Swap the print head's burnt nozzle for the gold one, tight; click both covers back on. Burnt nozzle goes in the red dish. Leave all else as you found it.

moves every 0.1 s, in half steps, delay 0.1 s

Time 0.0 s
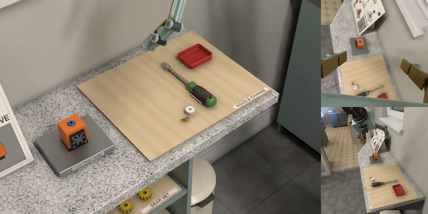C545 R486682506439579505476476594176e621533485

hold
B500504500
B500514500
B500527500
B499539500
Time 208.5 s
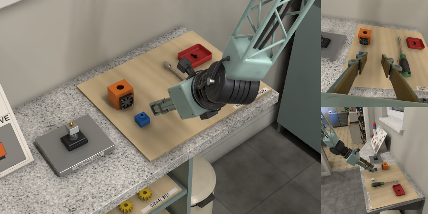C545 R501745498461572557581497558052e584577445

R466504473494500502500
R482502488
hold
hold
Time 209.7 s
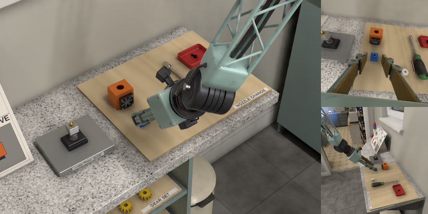C545 R491750494461574555581499559052e580582443

R483530522
R486524519
R494514511
R497504503
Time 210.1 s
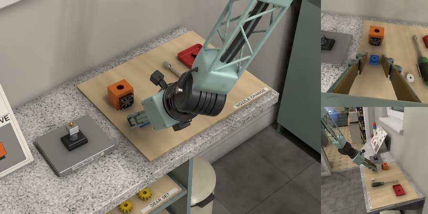C545 R487756499461574555581499559052e575588447

R500498500499500503500
R500498500499500503472
R500500500
hold
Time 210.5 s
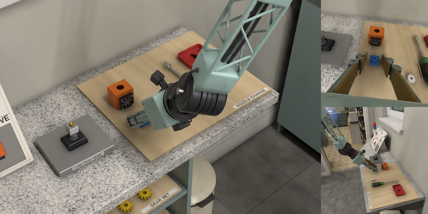C545 R487756499460574554581501559051e575589448

hold
hold
hold
hold
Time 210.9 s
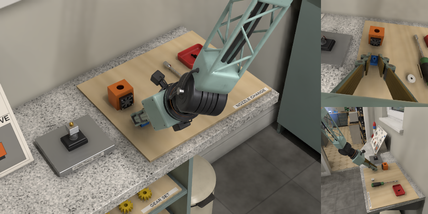C545 R487756499460574554581501559025e575589448

hold
R500476500
R500454500
R502444499
R500456500499500498500
R498474501
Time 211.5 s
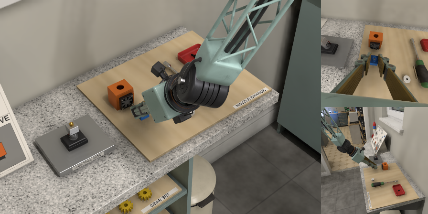C545 R487748499460574554581501559025e579583447

hold
hold
hold
R481492490503500501500
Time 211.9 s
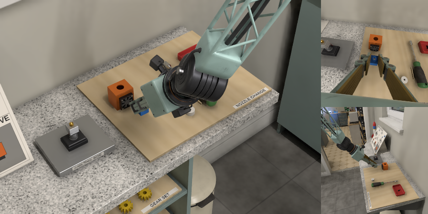C545 R487745499460574554581500559025e581581447

R458484480
R435476468504500499500
R421470463504500500500
R412468458
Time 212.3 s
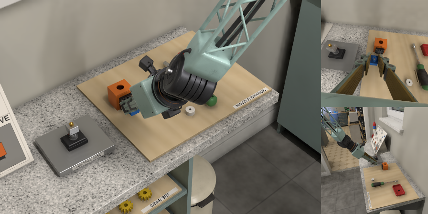C545 R479742495460573555581499559025e579582444

R410466458503500501500
R408464457501500502500
R409470456
R414478463498498505500
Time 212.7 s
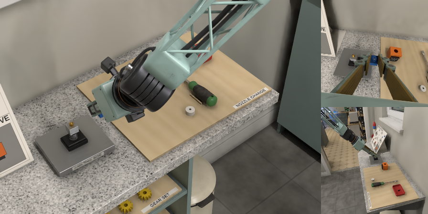C545 R460734486462573557582498558025e575588437

R424492466496498506500
R452516482
R480530493
R496524500
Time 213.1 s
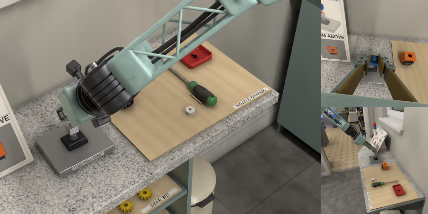C545 R445733479462574555582499557025e569596434

hold
hold
hold
hold
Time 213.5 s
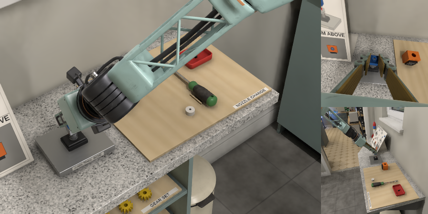C545 R444736478460573555581501558027e568598433

hold
hold
R498506501499500498500
R499512503
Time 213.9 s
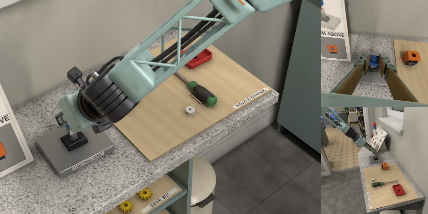C545 R444736479460573555581501558029e568598434

R499516503
R500514500
R502512499
hold
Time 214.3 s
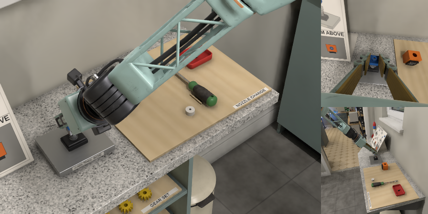C545 R444738479460573555581501558029e567599434

R502512499
hold
hold
hold
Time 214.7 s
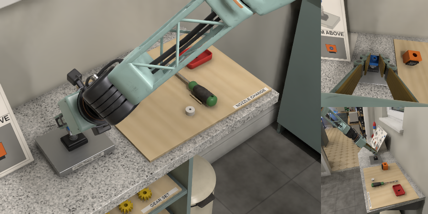C545 R444738479460573555581501558029e567599434

hold
R503510497
hold
R506510498
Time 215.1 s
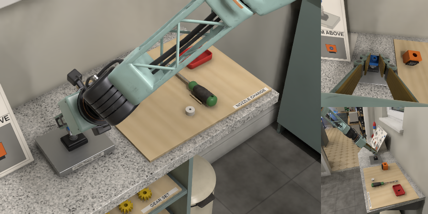C545 R444738479460573555581501558029e567599434

hold
R504510500
R503510503
R502508506499500498500
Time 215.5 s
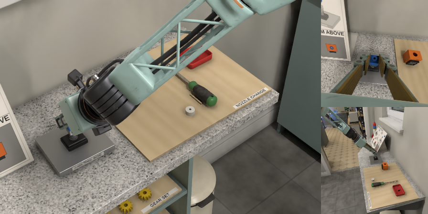C545 R444738479460574555581501558029e567599434

R500506504
R498504505
R495504504
R494504502
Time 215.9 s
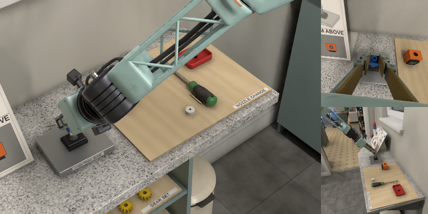C545 R444739479461575554581501559029e567599434

R496504500
R496504500
R497504499
R499504498
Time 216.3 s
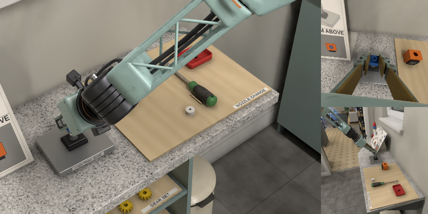C545 R444739479461574554581500558029e567599434

R501504497
R502504499
R503500503
R501500504
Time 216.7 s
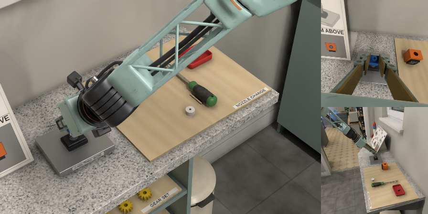C545 R444739478460574555581501558029e567599434

R499500503
hold
hold
R501512502500500500490
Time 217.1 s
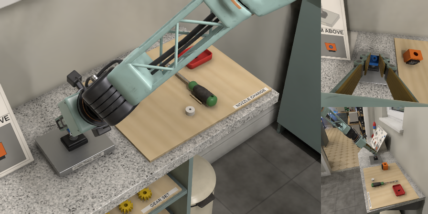C545 R444739479460574554581500558029e567599434

R500522500
R498530501
R501530502
R499532503
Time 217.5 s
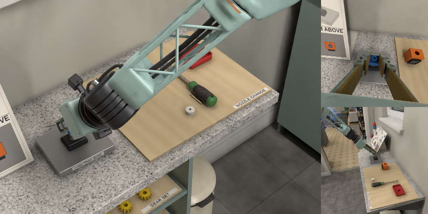C545 R444741478460573555581501559029e566601434

hold
R499522503
hold
hold
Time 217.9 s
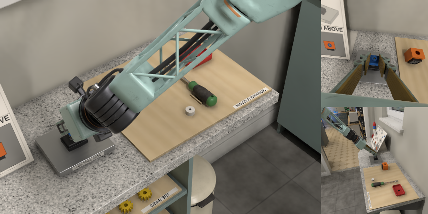C545 R444742478460573555581500559029e565602433

R499514503
R499506503
R499502503
R499500503
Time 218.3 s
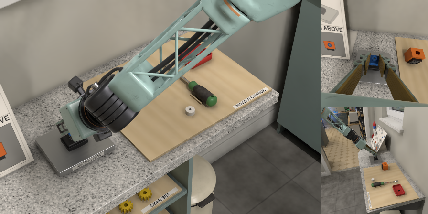C545 R444742478460573555581500559029e565601433

R499498503
R498496501
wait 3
R501498502
R499500503500500500525
hold
hold
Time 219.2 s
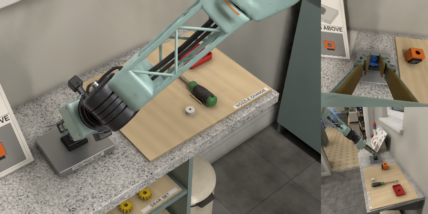C545 R444742478460574555581500559029e565601434

R500500500
hold
hold
hold
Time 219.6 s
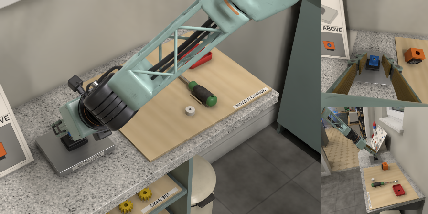C545 R444742479460574555581500559054e565601434

hold
R504480494
R510460492500500500531
R521438494
R530438505
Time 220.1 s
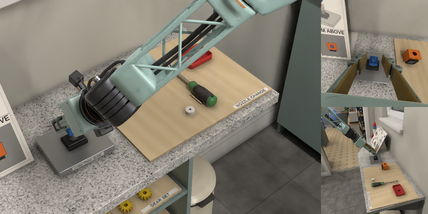C545 R446736477460573555581501559054e568598433

R547460531502500499500
R560490558
R566514573502502499500
R566516575502502499500
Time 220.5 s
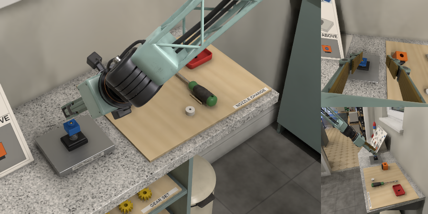C545 R456730486459573555581500559085e575587436

R565522571
R564526569
R561528566499502496500
R553530558
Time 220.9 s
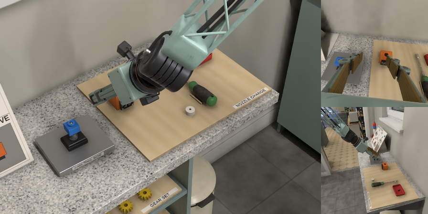C545 R470735501459572555581500559085e579583446

R543528548499504496500
R530520531
R514510514499502498500
hold
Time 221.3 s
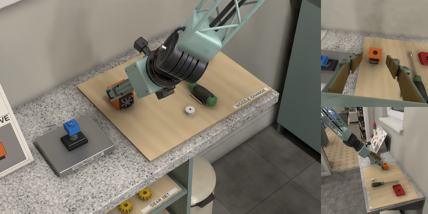C545 R478740510460573555581500559085e581582453

R500500500
hold
hold
hold
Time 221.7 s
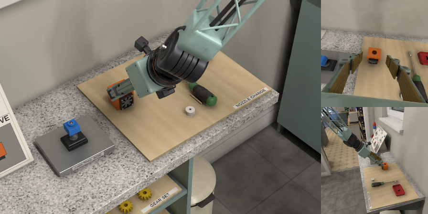C545 R478740510461574555581500558085e581582453

R491516510
R482534520
R477546529
R479540528
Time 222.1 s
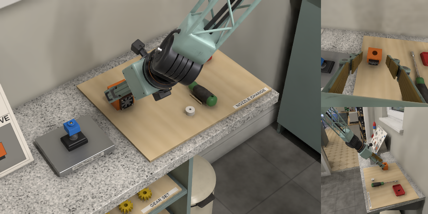C545 R476745513461574555581499558085e578586455

R481534527
R483530522
R492516512
R497504503
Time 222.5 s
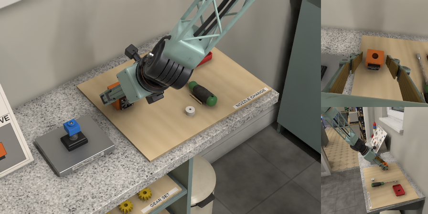C545 R472752518462574555582499558085e573593459

hold
R500500500500500500460
R500500500500500500460
R500500500500500500460
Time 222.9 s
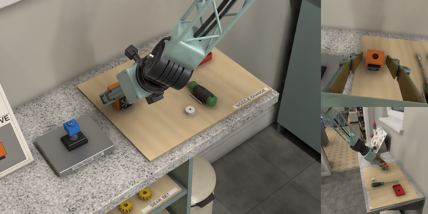C545 R472752518461574555581500558080e573594459

R500500500500500500460
R500500500500500500460
R500500500500500500490
R500500500500500500490
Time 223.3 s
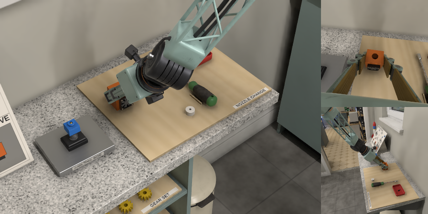C545 R472752518461574555581500558054e573594459

R500500500500500500490
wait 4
R500476500
R500452500
R502442499
R500454500
R500476500
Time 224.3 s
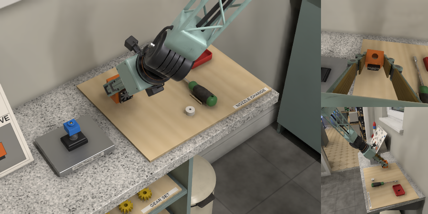C545 R472744518461574555581500558054e576588458

R500492500
hold
R500500500
hold
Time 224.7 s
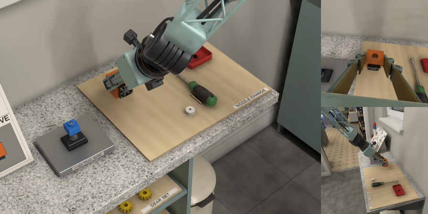C545 R472741518461574555581500558054e578587458

hold
R490490485
R477480468
R465468449503500501500
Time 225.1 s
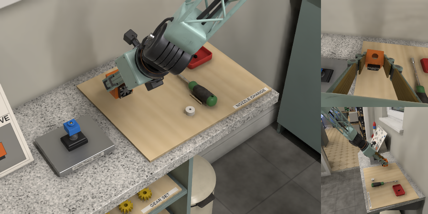C545 R471740517461574555581500558054e578586457

R455464436504500500500
R451464427
R448466424503500501500
R446470423
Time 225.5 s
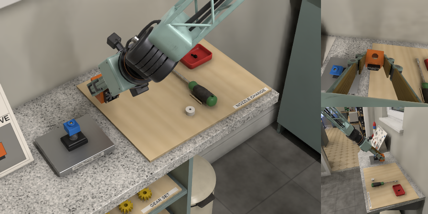C545 R462733504461573556581499558054e577586448

R445474421501498502500
R445480421498498501500
R446488425
R458514443496498501500
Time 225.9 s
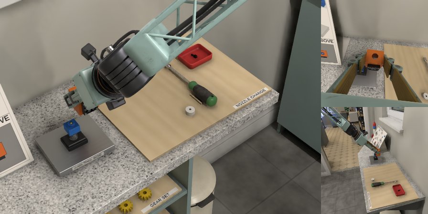C545 R451727487462573556582498558054e574589438

R473542465
R488562485
R498564494
R500556500
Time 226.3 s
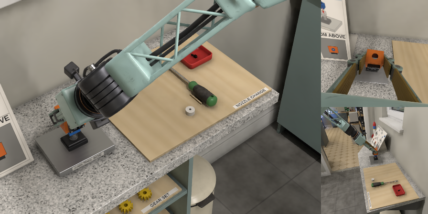C545 R444734478462574555582499558054e568597433

R503542501
R503522501
R500508500
hold
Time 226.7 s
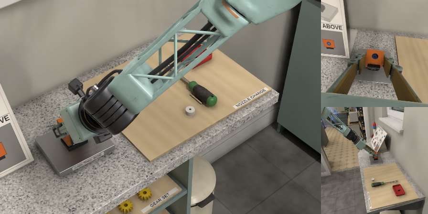C545 R444744478460574555581500559054e565602433

hold
hold
R500506500
R502512499
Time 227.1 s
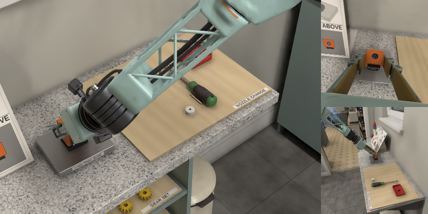C545 R444744478461574555581500559054e565602433

hold
hold
R502502499
hold
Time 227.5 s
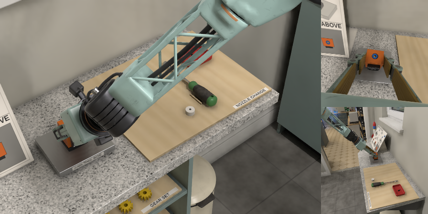C545 R444745478460574555581500559054e564603433

R500502500
R500508500
R502514499
R502518499
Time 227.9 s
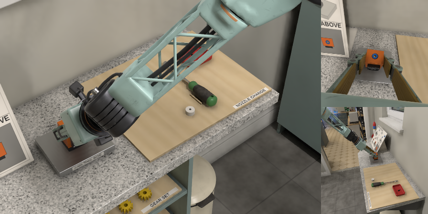C545 R444746478460574555581500559054e564603433

R500524500
R500526500
hold
hold
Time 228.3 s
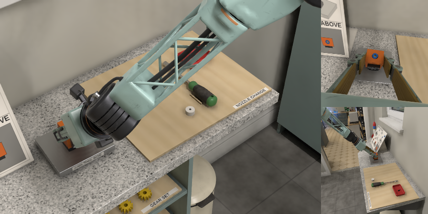C545 R444746478460573556581500559054e564604433

R500514500
R500508500
R500502500
R500500500
R502498499
R502496499
hold
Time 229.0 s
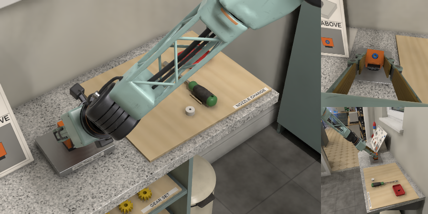C545 R444746478460573555581500559054e564604433

hold
hold
R502498499
R502500499499500498525
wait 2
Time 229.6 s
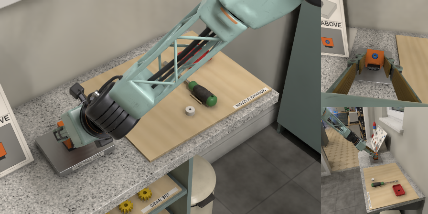C545 R444746478460573555581500559054e564604433

hold
R500502500
hold
hold
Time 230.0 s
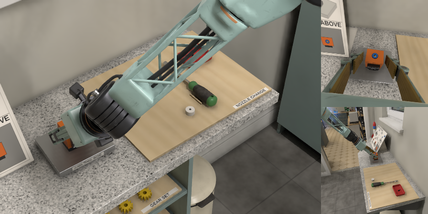C545 R444747478460574555581500559080e564603433

R500500500
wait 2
R504476494
R508448488500500500540
R517420478498500501540
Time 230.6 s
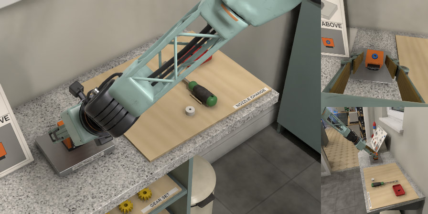C545 R445743477460573555581500559080e565602433

R522408470499500498540
R531410460499500498540
R535418452499502498537
R531440460
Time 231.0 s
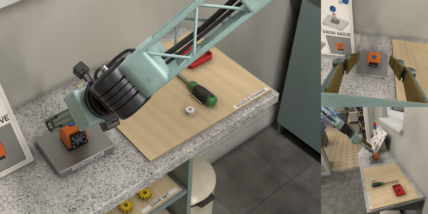C545 R450725470459574554580501560114e574589429

R522458470
R512482487
hold
hold
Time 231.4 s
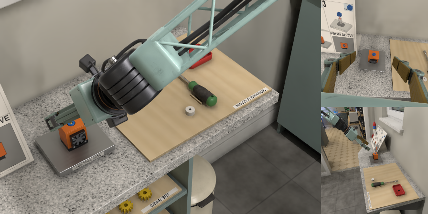C545 R455717464460574554581500559130e581581426

hold
hold
R500500500
hold
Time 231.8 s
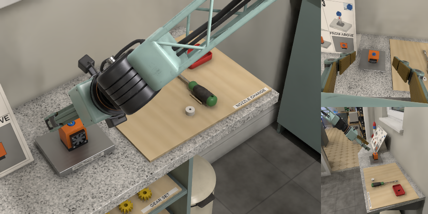C545 R454717464461574555581500559130e580582426

hold
hold
hold
hold
